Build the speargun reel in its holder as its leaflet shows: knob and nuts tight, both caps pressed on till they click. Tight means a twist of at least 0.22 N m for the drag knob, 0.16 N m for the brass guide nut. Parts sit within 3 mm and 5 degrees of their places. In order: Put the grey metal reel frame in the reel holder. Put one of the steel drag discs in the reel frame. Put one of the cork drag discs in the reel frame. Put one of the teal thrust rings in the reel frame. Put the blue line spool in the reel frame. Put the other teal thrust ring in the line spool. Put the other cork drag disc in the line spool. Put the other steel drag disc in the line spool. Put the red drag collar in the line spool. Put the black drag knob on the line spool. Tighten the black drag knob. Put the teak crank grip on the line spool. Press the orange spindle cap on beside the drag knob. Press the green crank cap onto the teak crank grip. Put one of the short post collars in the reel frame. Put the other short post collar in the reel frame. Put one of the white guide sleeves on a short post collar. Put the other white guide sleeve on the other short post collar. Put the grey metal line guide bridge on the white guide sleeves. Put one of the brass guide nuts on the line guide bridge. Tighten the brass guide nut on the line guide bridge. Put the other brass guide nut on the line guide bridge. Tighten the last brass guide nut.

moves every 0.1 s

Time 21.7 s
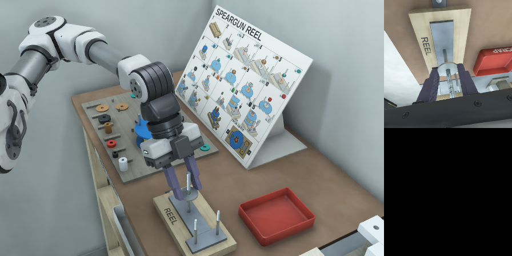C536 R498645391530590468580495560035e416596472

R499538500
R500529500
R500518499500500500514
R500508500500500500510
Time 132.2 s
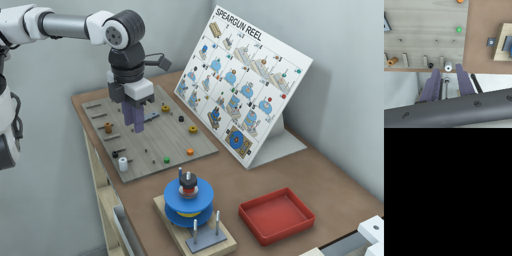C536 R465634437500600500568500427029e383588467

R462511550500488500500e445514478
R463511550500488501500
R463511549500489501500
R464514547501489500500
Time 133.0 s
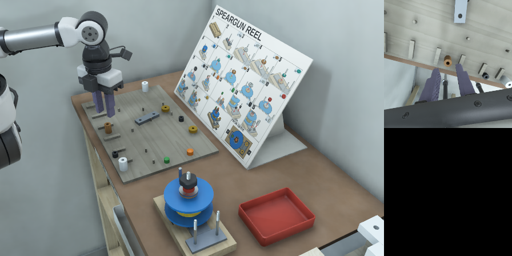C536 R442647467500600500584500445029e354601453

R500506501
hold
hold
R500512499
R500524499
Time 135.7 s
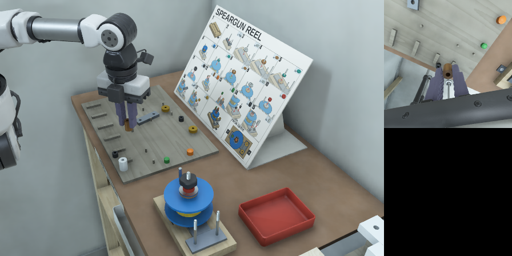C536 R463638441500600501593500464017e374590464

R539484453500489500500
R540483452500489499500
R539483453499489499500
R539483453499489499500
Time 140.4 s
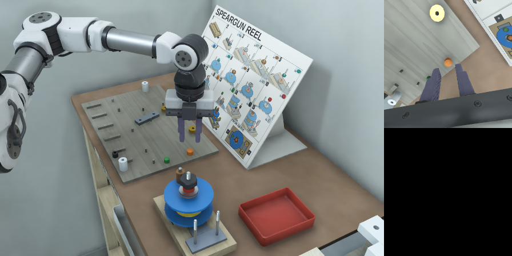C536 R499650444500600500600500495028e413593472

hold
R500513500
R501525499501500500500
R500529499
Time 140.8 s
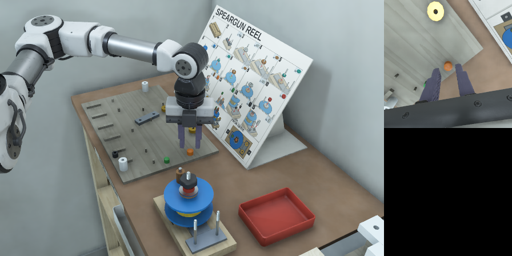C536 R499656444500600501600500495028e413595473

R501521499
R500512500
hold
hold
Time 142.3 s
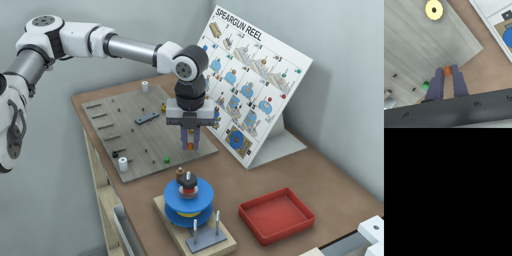C536 R499654443500600501600500495016e413595473

R500462471
R501464457
R501468450
R501470447499501500500
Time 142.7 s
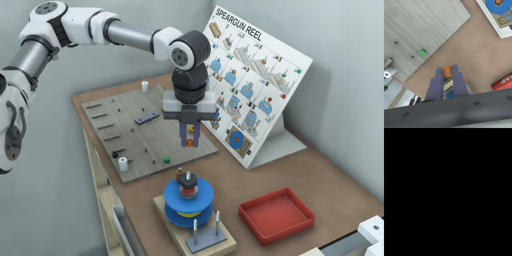C536 R499640425500600501600500495016e419587471

R501470447
R500471447
R500472447
R501473450499500500500
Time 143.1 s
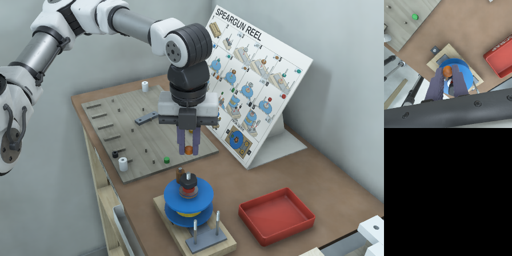C536 R498628404500600501600500494016e431578466

R501477456
R501490469
R501502482
R500506493
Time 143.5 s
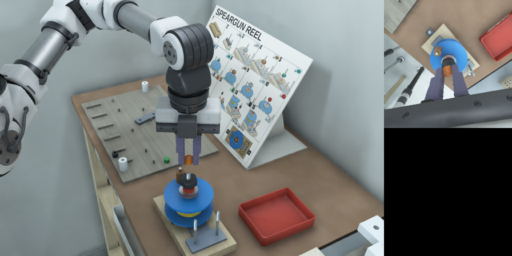C536 R498625393500600500600500494016e439573462

hold
R500501500
hold
hold
R500506496
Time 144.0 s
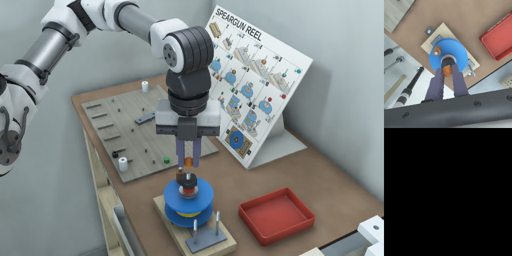C536 R498626392500600500600500494016e440573462

R499511493
R500512494
R500509497
R500505499
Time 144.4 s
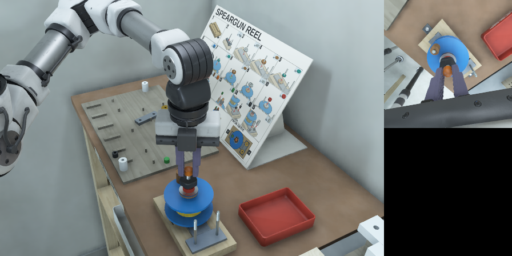C536 R498630390500600500600500494016e441574461

hold
hold
R500502500
R500504500
R500506500
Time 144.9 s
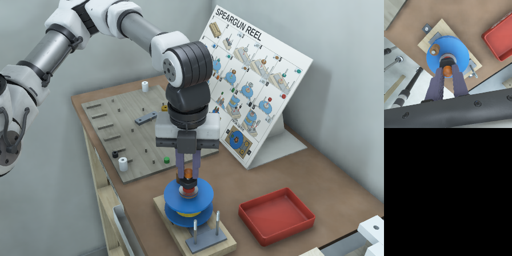C536 R498631390500600500600500494016e442575462

R500505500
R500507500
R500507500
hold
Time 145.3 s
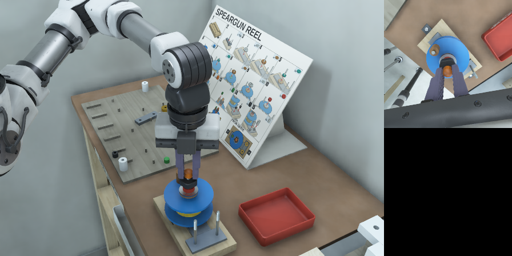C536 R498631390501600500600499494017e442575462

R500507500499501500500
R500505500
R500503500
R500501500
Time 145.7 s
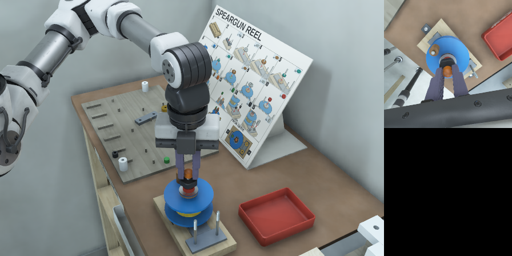C536 R498631390501600499600499493016e441575462

R500499500
R500498500
R500497500
hold
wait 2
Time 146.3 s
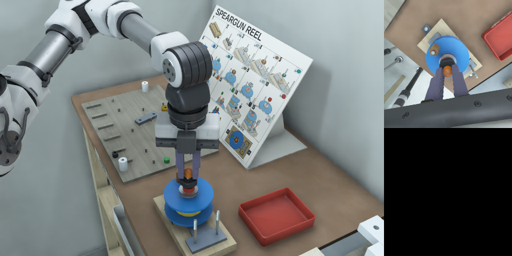C536 R498631390501600499600499493016e441575462

R500499500
R500499500500500500515
R500499500500500500507
R500499500
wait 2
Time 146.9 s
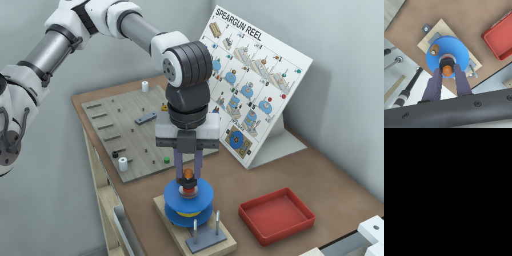C536 R498631390501600499600499493023e441575462

hold
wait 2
R499488502
R498477506500500500503
R493483521
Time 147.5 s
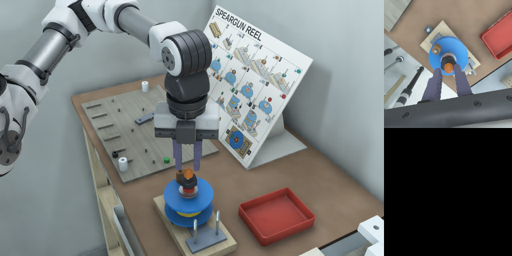C536 R498625392501600499600499493023e440574462

R488499537500499500500
R483513551
R481519558
R480524559
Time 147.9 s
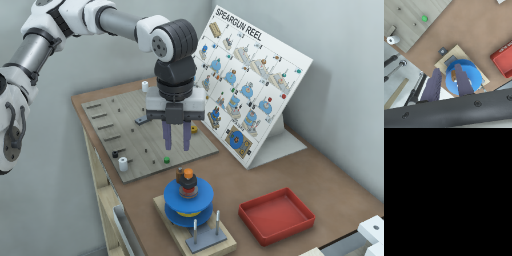C536 R491631413501600499600499494026e423580469

R480527557
R482533553501499501500
R484536547
R490535531
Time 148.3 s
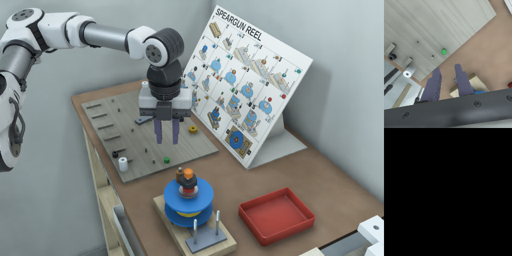C536 R486642432500600499600500495026e404591472

R495529516
R499517504
R500506501
hold
R500500500
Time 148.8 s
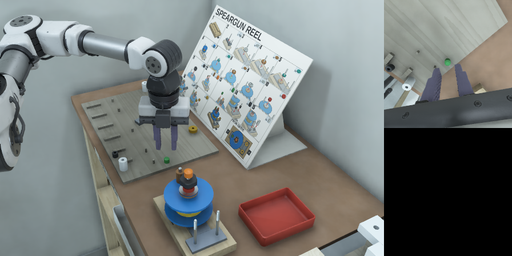C536 R484650436500600500600500495026e401595472

hold
R500507500
R499519500501500500500
R499526500
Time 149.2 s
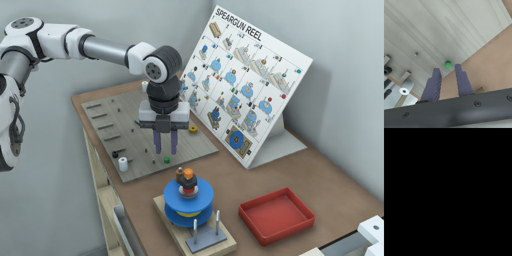C536 R484655436500600501600500495026e401597472

R500525499
R500517500
hold
hold
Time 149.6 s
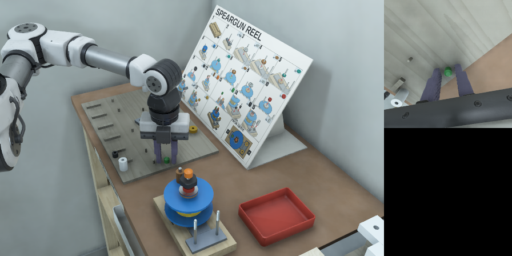C536 R484660436500600501600500495026e402600473

hold
R500500500500500500474
hold
hold
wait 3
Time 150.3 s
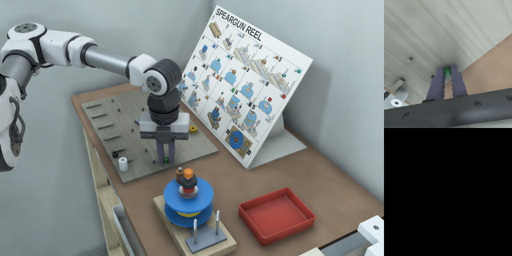C536 R484660436500600501600500495014e402600473

hold
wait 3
R500488499
R501475498
R504464488500502500500
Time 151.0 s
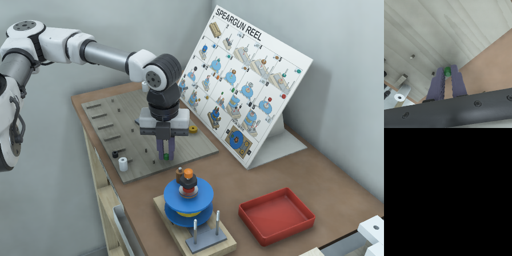C536 R484656435500600501600500495013e402597472

R508461477500504500500
R512463464500506500500
R514466457500507500500
R515468453500507500500
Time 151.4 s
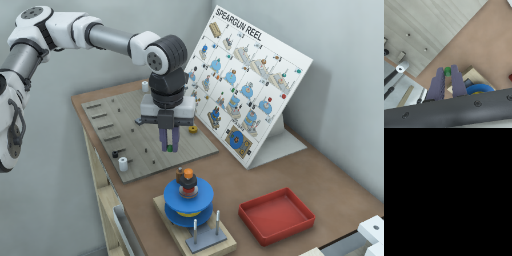C536 R488641423500600501599500488013e412589472

R515469453499507500500
R514472457499507500500
R512477463499506500500
R508490474500504500500
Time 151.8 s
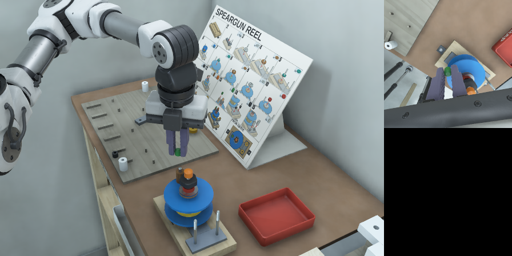C536 R493629405500600501598500478013e428580468

R504502485
R502506494
hold
hold
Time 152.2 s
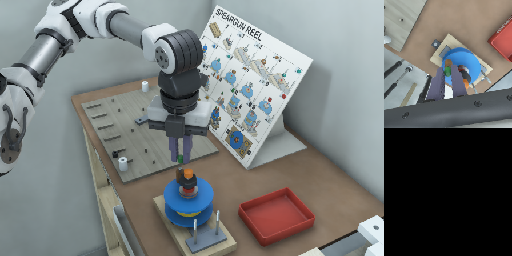C536 R494630401500600501597500477013e432580466

hold
R499506498
R499511495499500500500
R499512495
R500509498
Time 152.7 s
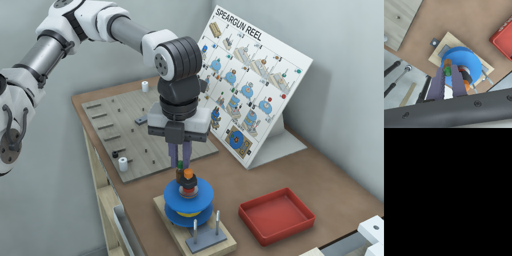C536 R494633400500600500597500477013e433581467

R500505500
R500502500
hold
hold
R500502500
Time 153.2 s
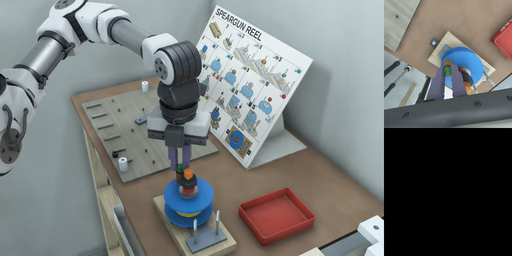C536 R494635400500600500597500477013e433582467

R500504500
R500505500
R500506500
R500508500
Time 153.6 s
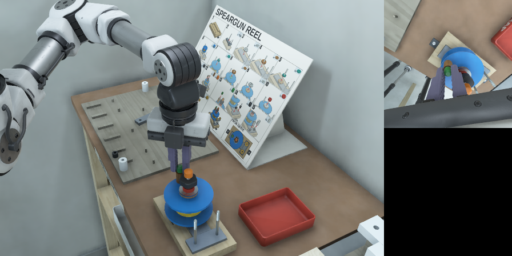C536 R494635400501600500597500477013e433582467

R501508500
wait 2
R501505500
R501503500
R501501500
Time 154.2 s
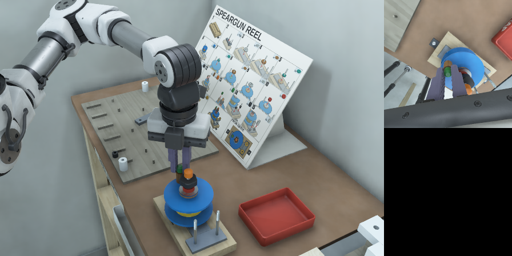C536 R494636400500600500597500477013e433582467

R501499500
R501498500
R500497500
hold
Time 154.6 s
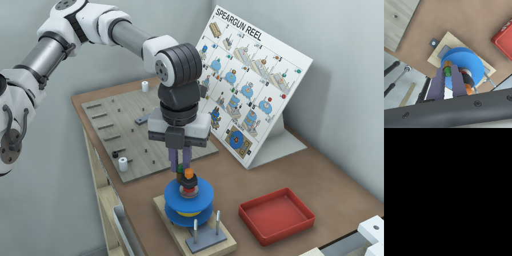C536 R494636399500600500597500477013e433582467

R500498500
hold
hold
R500499500
R500500500500500500514
R500500500500500500507
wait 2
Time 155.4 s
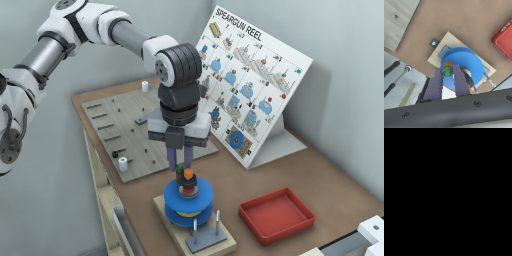C536 R494636400500600500597500477027e433582467

hold
hold
hold
hold
R500489502
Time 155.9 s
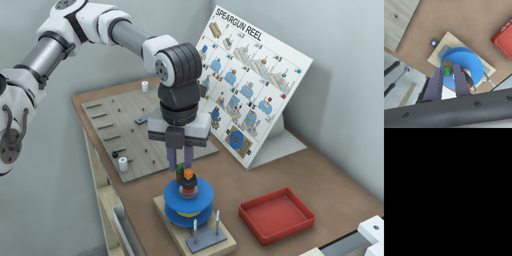C536 R494635399500600500597500477020e433582467

R500479506500500500506
R499481520
R498493534
R497504549
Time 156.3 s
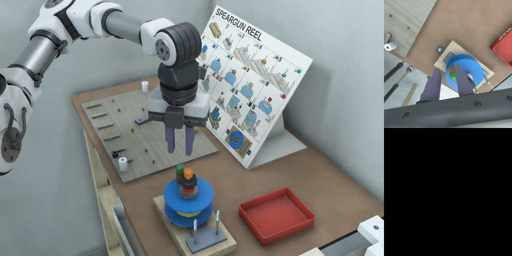C536 R494630409500600500597500477026e428581468

R498509556
R497512560
R497512560
R497512560
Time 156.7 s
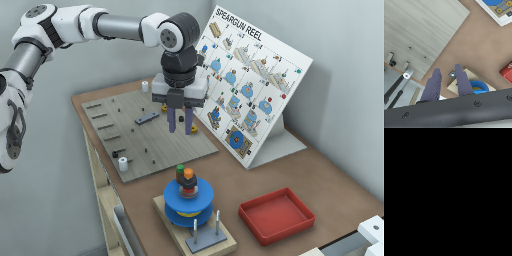C536 R493634433500600499597500477026e414589472

R497512560
R497512560
R498512560
R498512560
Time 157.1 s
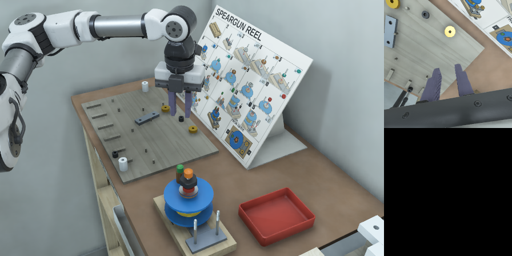C536 R493639457500600499597500477026e405594472

R498513560
R498515557
R498518551
R499520534
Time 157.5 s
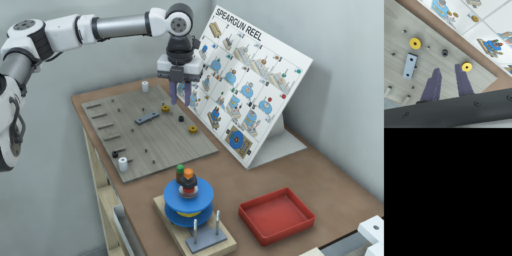C536 R492645479500600499597500477026e403598473

R500520516
R501514504
hold
hold
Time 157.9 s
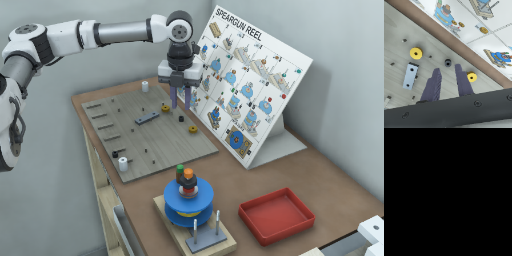C536 R492650482500600500597500477026e402601473

R500499500
hold
R500506500
R500518499
R500526499501500500500
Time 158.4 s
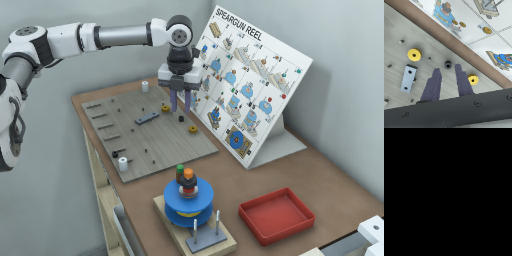C536 R492654481500600500597500477026e402602473

R500524499
R500516499
hold
hold
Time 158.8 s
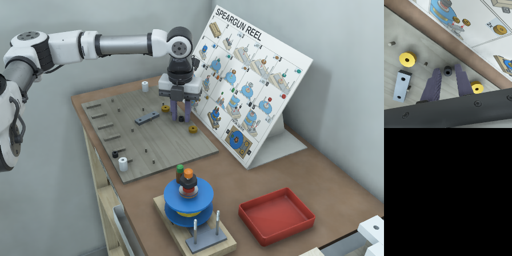C536 R492660481500600501597500477026e402605473

hold
R500500500500500500474
hold
hold
hold
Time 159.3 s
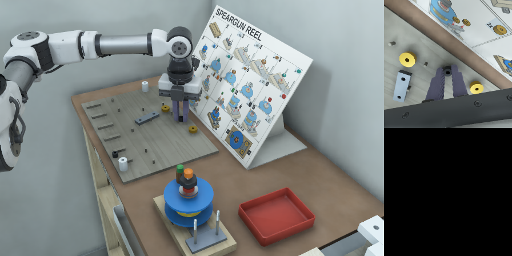C536 R492660481500600501597500477015e402605473

hold
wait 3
R500485500e501497500
R502472497
R506466481500502500500
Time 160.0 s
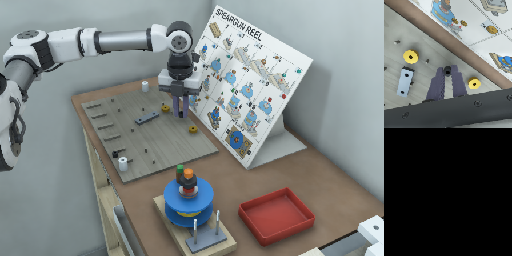C536 R492654481500600501597500477014e402604473

R511470463500504500500
R515476448500506500500
R517481441500506500500
R517484438499506500500
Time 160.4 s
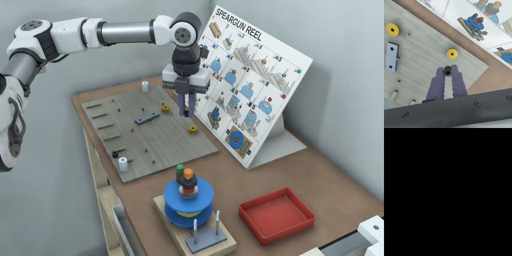C536 R497644462501600501596500470014e408598473

R517485437499505500500
R516486437499504500500
R515488436
R514490436500500500500
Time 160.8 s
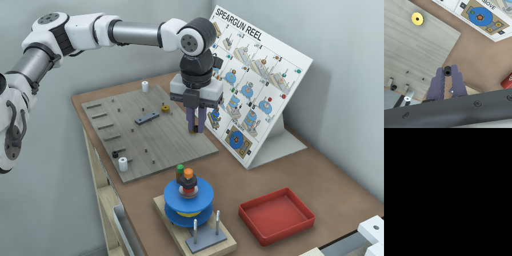C536 R503639436501600501594500465014e420593472

R514491435500498500500
R513492435499497500500
R512493435499496500500
R512494435499495500500
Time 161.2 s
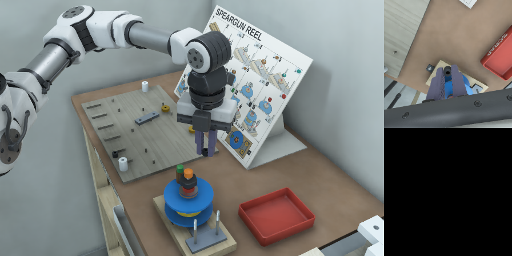C536 R508635410500600501595500469014e438587467

R512494435500495500500
R512495437500496500500
R511496442500496499500
R508503458
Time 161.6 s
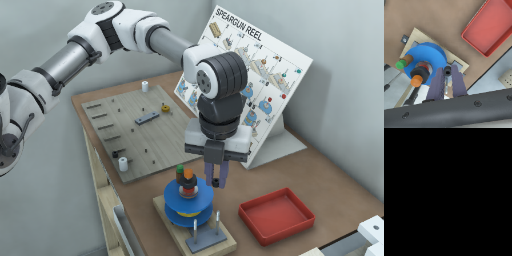C536 R512633385501600502597500475014e457582456

R504509475499498500500
R501509490499499500500
hold
R500501500
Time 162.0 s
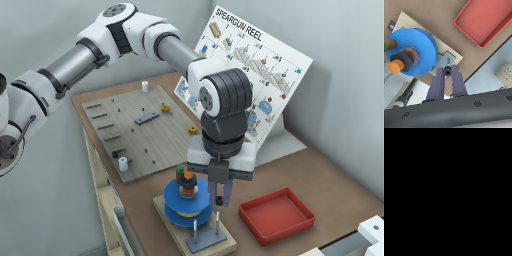C536 R513636378501600501597499477014e462582453

hold
hold
R499505496
R498510493
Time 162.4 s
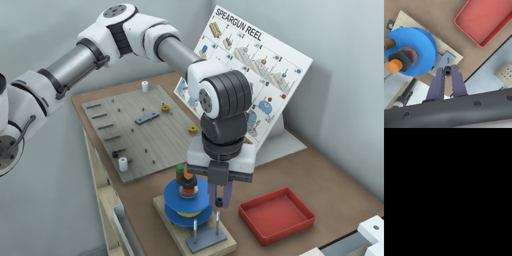C536 R513637378501600501597499477014e462582453

R498512494
R499509498
R500505500
R500502500
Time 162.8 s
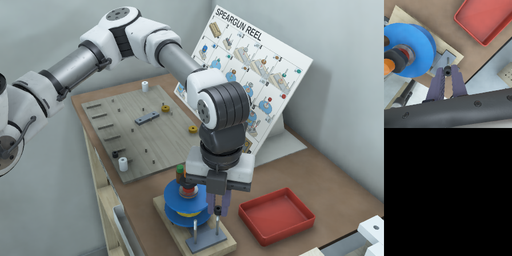C536 R512640376501600501597499477014e463584452

hold
hold
R500511500
R500523500
R500532500
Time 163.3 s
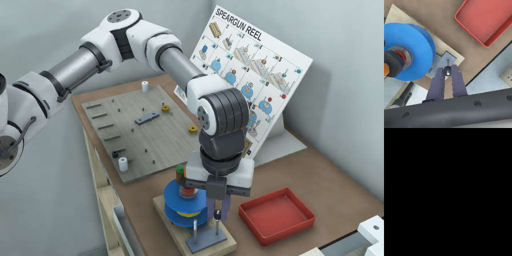C536 R512643376501600501597499477014e464586453

R500532500
R500525500
R500516499500500499515
R500508500500500499507
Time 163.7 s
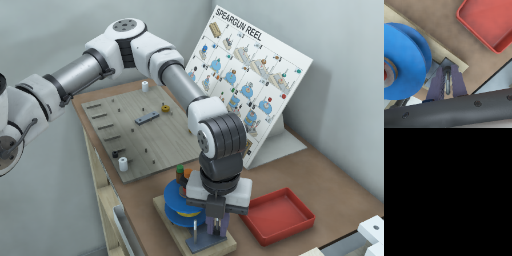C536 R512655376501600501597499477014e465590453

hold
hold
hold
hold
